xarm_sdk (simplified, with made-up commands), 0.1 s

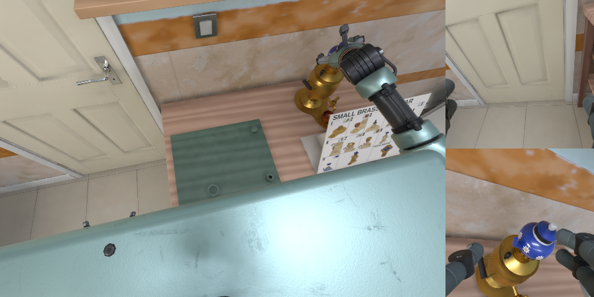R 579 -511 401, 77 -40 -50, -14 -87 48, 74, tips 0 -46 145, 12 45 147, -12 45 147. L 250 373 104, 88 21 -42, 8 -95 -30, 126, tips 0 75 145, 12 -74 147, -12 -74 147. Base. Camera 109 -14 867, 40 -9 -91, -22 -98 0
right.set_servo_cartesian([579.3, -511.3, 400.7, 136.6, -46.0, 25.3])
right.set_gripper_position(501)
right.move_thumb(0.0, -46.4, 145.4)
right.move_index(11.5, 44.8, 146.5)
right.move_middle(-11.5, 45.3, 146.8)
left.set_servo_cartesian([250.5, 373.0, 103.6, -144.4, -59.2, -26.5])
left.set_gripper_position(850)
left.move_thumb(0.0, 75.1, 145.4)
left.move_index(11.5, -74.1, 146.5)
left.move_middle(-11.5, -74.1, 146.5)
base.move(0.0, 0.0, 0.0)

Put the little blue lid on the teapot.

finish()
